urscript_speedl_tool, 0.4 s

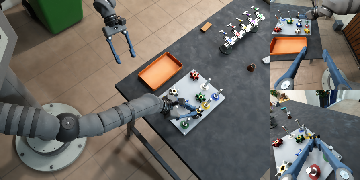R 308 980 392, 86 50 8, 9 0 -100, 3. L -4 898 622, 38 64 -67, -87 -1 -50, 60. Camera 1846, 4 89 45, 100 -4 0

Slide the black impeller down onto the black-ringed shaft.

speedl(in_tool([-0.002, 0.000, 0.001, 0.01, 0.00, -0.01]), a=5) # right
rq_move(255) # right
speedl(in_tool([0.000, 0.000, 0.000, 0.00, 0.00, 0.00]), a=5) # left
rq_move(131) # left
